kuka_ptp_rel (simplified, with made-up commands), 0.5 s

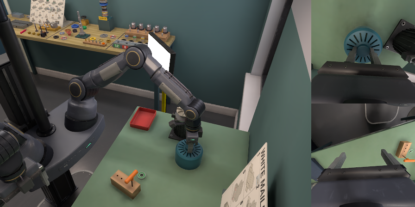R joints 2 -6 0 117 -21 70 5, 318 -289 1082, 0 0 -100, 0 100 0, 110. L joints 4 51 -5 68 -19 60 30, 594 286 911, 0 0 -100, -47 88 0, 39. Torso joints 546. Camera 841 -414 1751, -41 66 -63, 85 52 0

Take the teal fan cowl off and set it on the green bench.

L: PTP_REL {A1 0.02, A2 0.23, A3 0.00, A4 -0.31, A5 0.02, A6 0.12, A7 -0.03}
L: GRIP(58.0)
